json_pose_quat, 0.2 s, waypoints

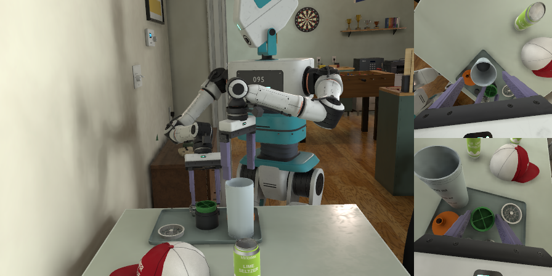R 532 -15 91, 44 32 -84, 60 -80 1, 72. L 529 118 219, 0 0 -100, 99 -13 0, 114. Base. Camera 1534 699 603, -80 -55 -23, -56 83 -5
{"right": {"position": [0.532, -0.015, 0.091], "rotation": [0.086, -0.909, -0.303, -0.272], "gripper": 0.072}, "left": {"position": [0.529, 0.118, 0.219], "rotation": [0.001, 0.751, 0.660, 0.000], "gripper": 0.114}, "base": [0.000, 0.000, 0.000]}

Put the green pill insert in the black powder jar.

{"right": {"position": [0.534, -0.013, 0.085], "rotation": [0.086, -0.914, -0.301, -0.256], "gripper": 0.066}}
